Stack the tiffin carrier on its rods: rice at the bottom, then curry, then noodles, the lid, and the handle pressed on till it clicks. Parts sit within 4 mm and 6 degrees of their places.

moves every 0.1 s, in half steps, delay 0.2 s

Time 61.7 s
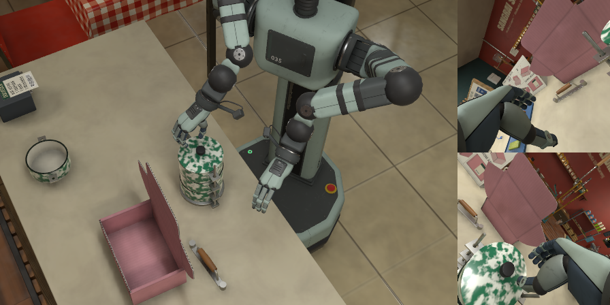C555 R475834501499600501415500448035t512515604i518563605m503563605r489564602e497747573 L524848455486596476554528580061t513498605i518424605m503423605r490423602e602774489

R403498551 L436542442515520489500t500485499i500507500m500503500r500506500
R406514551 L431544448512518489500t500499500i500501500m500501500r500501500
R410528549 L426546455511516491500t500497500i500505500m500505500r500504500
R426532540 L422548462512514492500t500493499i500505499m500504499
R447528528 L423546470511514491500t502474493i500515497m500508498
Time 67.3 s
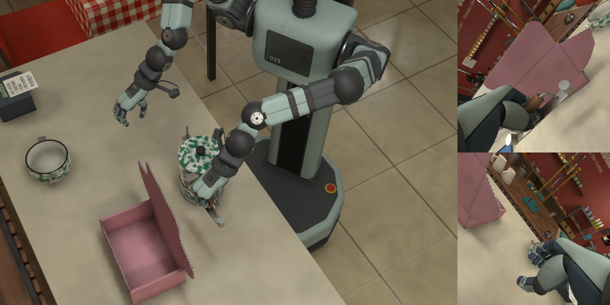C555 R439839519498600501415499448035t512515604i518563605m503563605r489564602e476749586 L489834458499600500579501562000t511460601i518461604m504460603r490465601e574771498

L495482601500502500500
L495490604500502500500
L495496604
L496498584500502500500
L498498561
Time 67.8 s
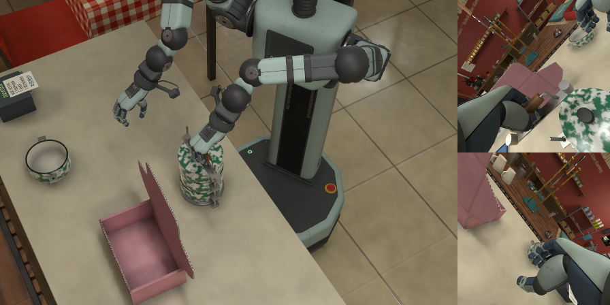C555 R439840519498600501415499448035t512515604i518563605m503563605r489564602e476749585 L486828488500600500580500560000t511460601i518461604m504461603r490465601e574763505

L501498533
Li497528480
hold
hold
hold
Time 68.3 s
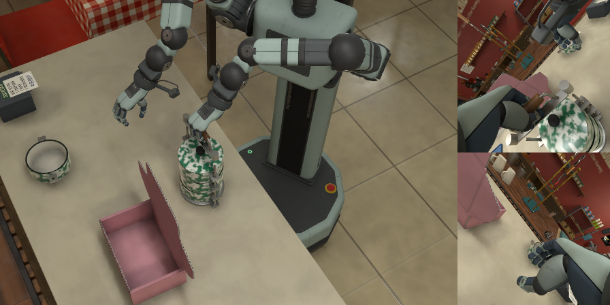C555 R439840519498600501415499448035t512515604i518563605m503563605r489564602e476749585 L486828497500600500581500559000t511460601i518461604m504461603r490465601e572761508

hold
hold
hold
L502500501
Lt511466475
hold
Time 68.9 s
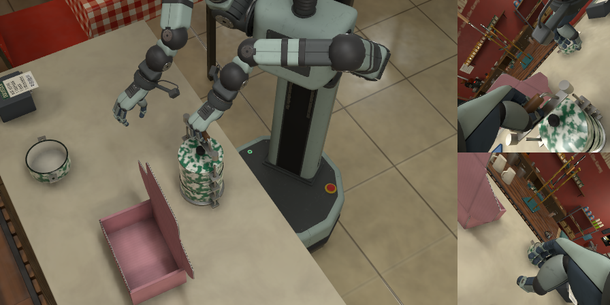C555 R439840519498600501415499448035t512515604i518563605m503563605r489564602e476749585 L486828497500600500581500559000t511460601i518461604m504461603r490465601e572761508

L503498500
Lr501502499
Li497528479
hold
hold
Lr500503498
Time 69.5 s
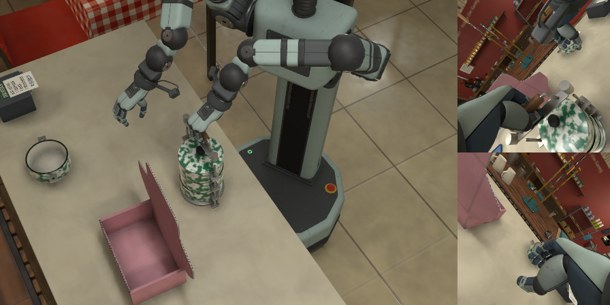C555 R439840519498600501415499448035t512515604i518563605m503563605r489564602e476749585 L485828496500600500581500559000t511460601i518461604m504461603r491465601e572761508

hold
L504500501
L503512500504500498500r501501500
L503524497508498497500r501500500
L503524497508498497500
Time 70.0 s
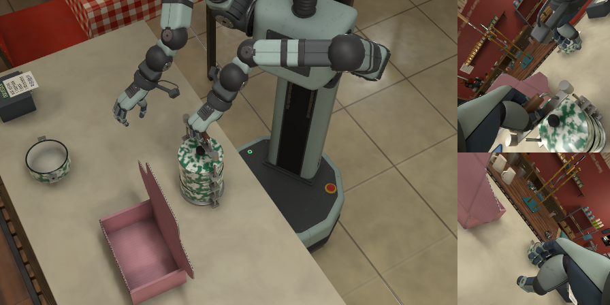C555 R439839519498600501415499448035t512515604i518563605m503563605r489564602e476749585 L485829496500600502581499559000t511460601i518462603m504461603r490465600e572762507

L504520498r501502499
L503518500t512467475
L504518501r500503498
L503512503
hold
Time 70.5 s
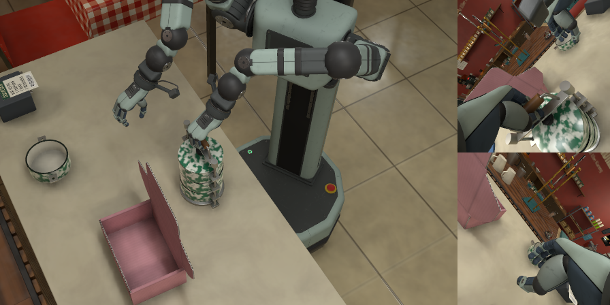C555 R439840519498600501415499448035t512515604i518563605m503563605r489564602e476749585 L485836496502600505580495560000t512460601i518462603m504461603r491465600e570765505

Li497528479r500501500
Lr500500501
hold
hold
L504506501r501502499
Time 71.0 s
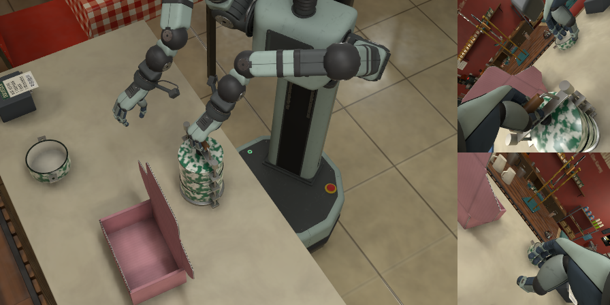C555 R439840519498600501415499448035t512515604i518563605m503563605r489564602e476749585 L485836496502600505580495560000t511460601i518462603m504461603r489464601e570765505

L504514501r501503498
L503518500
L504518501
L504524501m501510494r501501500e492518488
L504532501t513467475
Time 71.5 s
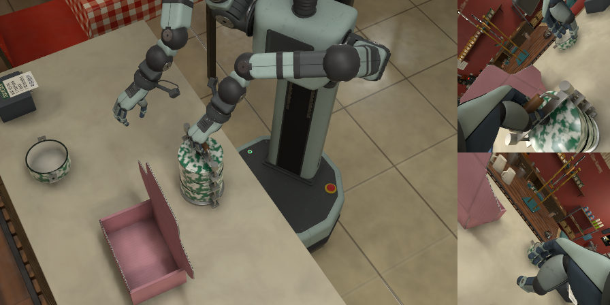C555 R439839519498600501415499448035t512515604i518563605m503563605r489564602e476749585 L485838496500600505580497560000t511460602i517462603m504461603r490465600e570766504

Lt509464471i497522485r501503498
L504532501
hold
Lr501502499
hold
hold
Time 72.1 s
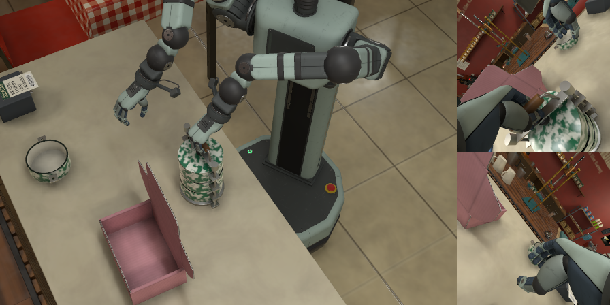C555 R440839520498600501415499448035t512515604i518563605m503563605r489564602e476749585 L485838496499600504580498560000t511460601i517463603m503461603r491467599e570767503

L504520501
L504510501
L504500501
L504492501
L504490501i497523485r500501499
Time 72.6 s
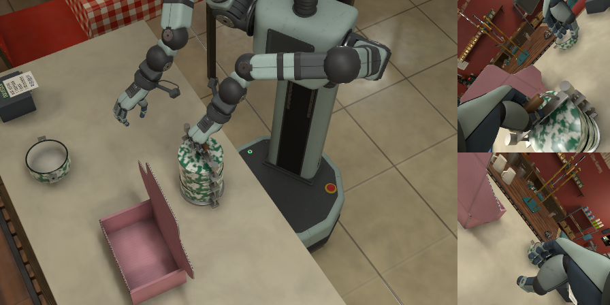C555 R439840519498600501415499448035t512515604i518563605m503563605r489564602e476749585 L485838496501600505580496560000t511460601i518462603m503461603r491466600e570767504

hold
hold
L503494503t507471480i497519489m501507496
L504496501t502489495i499507497m501503499r500501500
L504498501t500501500i500499500m500499500r500499500
hold
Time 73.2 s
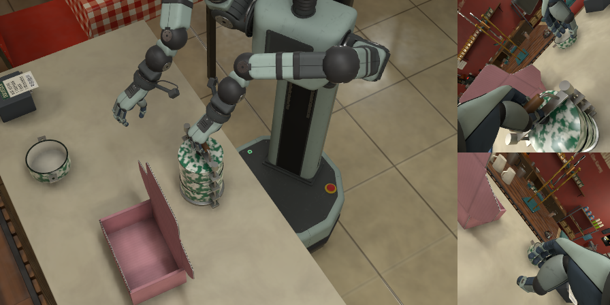C555 R439839519498600501415499448035t512515604i518563605m503563605r489564602e476749586 L485838496502600505580495560000t511461602i518462604m504461603r491466599e570766504

L504498501i500499500r500499500
Lt500500499i500500499m500499499r500499500
Lt500502500i500498499m500497500r500497500
Lt500509501i500492500m499491501r500490501
Lt501517503i500488501m500488502r500480502
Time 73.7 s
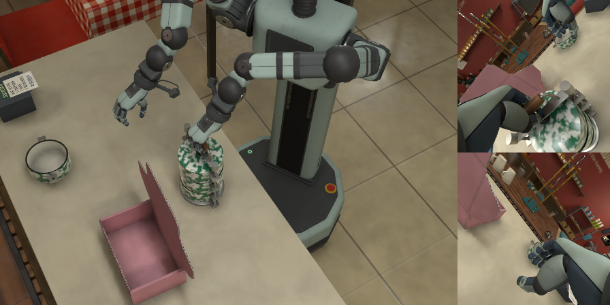C555 R439839519498600501415499448035t512515604i518563605m503563605r489564602e476749585 L486838496502600505580495560000t511463601i518459604m503459603r491464600e570766504

Lt501519503i501486502m500487502r499480502
Lt501516502i500483501m500486501r500487501
L502496501t501511501i499484501m500484501r499488500
L502478501t500505500i499492500m501484501
L503456503t500502500m501493500
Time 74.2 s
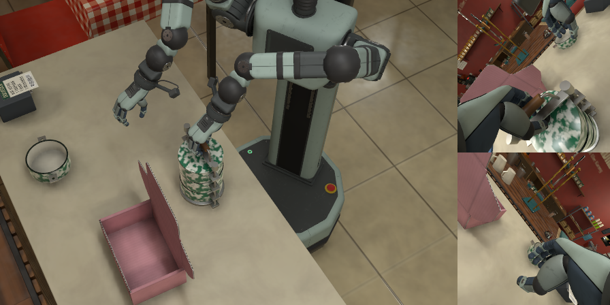C555 R439839519498600501415499448035t512515604i518563605m503563605r489564602e476749585 L486838496502600505580495560031t512484605i518438605m503440605r490441602e570766504

L507440504m501500500
L512436508m500503500
L530438520
L549446535
L563450544
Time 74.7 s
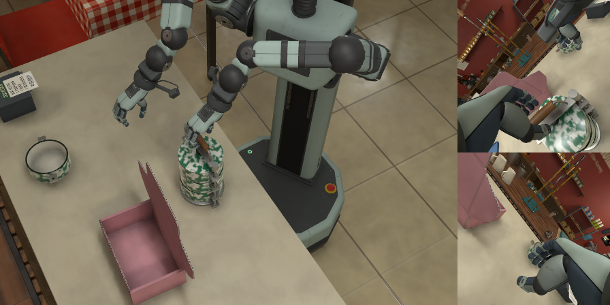C555 R439839519498600501415499448035t512515604i518563605m503563605r489564602e476749585 L487824497502600505580496560038t512486604i518435605m504435605r489435602e575759509

L566452546e555474510
L555460540e543482508
L541470530e532486509
L521484515e516492506
L507494504e503500500
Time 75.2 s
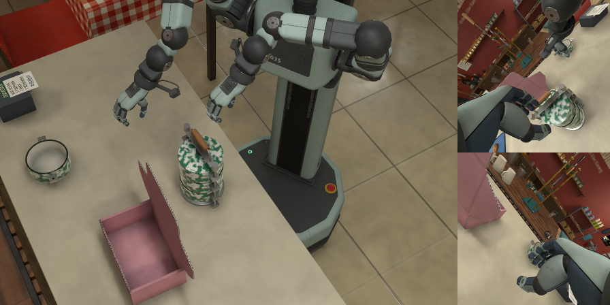C555 R439839519498600501415499448035t512515604i518563605m503563605r489564602e476749585 L502812508501600505580496560038t512486605i518435605m504435605r489435602e589752512

hold
hold
hold
hold
hold
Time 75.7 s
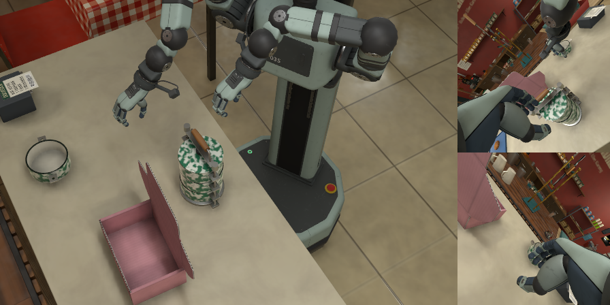C555 R439840519498600501415499448035t512515604i518563605m503563605r489564602e476749585 L504811509502600505580495560038t512486605i518435605m504435605r489435602e589752512

L503500503
hold
hold
hold
hold
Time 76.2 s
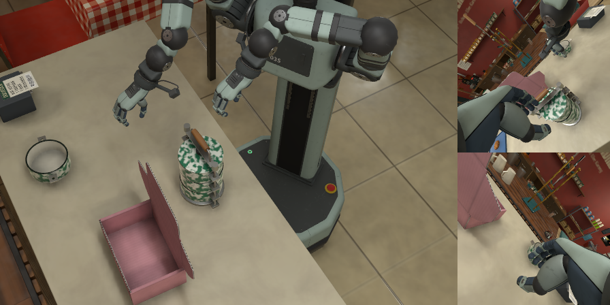C555 R439840519498600501415499448035t512515604i518563605m503563605r489564602e476749585 L504811509502600505580495559038t512486605i518435605m504435605r489435602e589752512

hold
hold
hold
hold
hold
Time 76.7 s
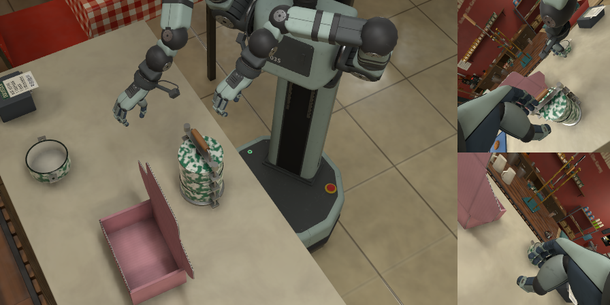C555 R439840519498600501415499448035t512515604i518563605m503563605r489564602e476749585 L504811509502600505580495559038t512486605i518435605m504435605r489435602e589752512

done
